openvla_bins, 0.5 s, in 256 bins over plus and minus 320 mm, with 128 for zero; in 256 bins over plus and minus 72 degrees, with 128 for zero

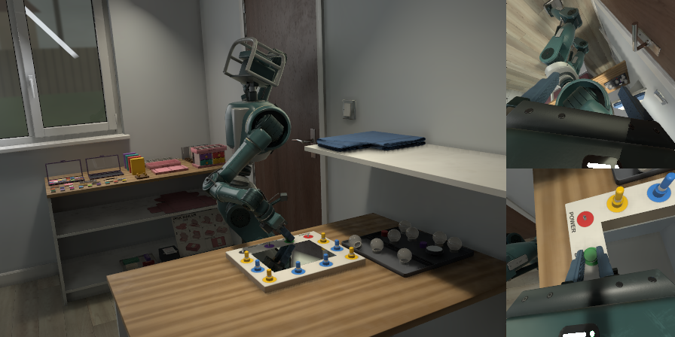R 126 242 1581, 62 66 42, 43 16 -89, 22. L 21 -300 2343, 27 89 -36, 86 -39 -32, 110. Base. Camera 618, -6 -98 -21

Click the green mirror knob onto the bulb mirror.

128 133 130 127 128 130 24 128 128 128 128 128 128 255 128 128 128
